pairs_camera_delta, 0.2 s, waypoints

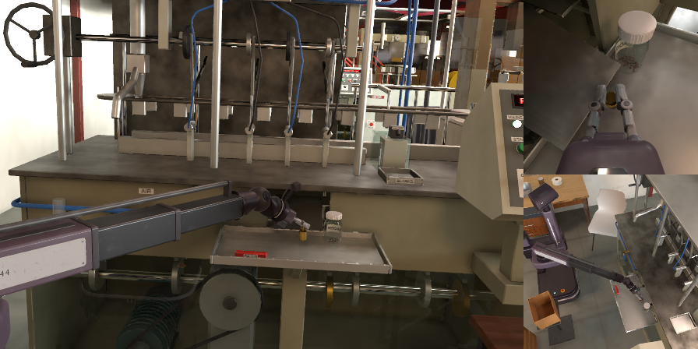R 132 156 1622, 72 43 54, 51 21 -84, 13. Camera 548, 4 -98 -21

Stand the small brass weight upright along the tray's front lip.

position x=+1 y=-11 z=-3 rotation rx=+1.8 ry=+1.2 rz=-2.9 grip=-13
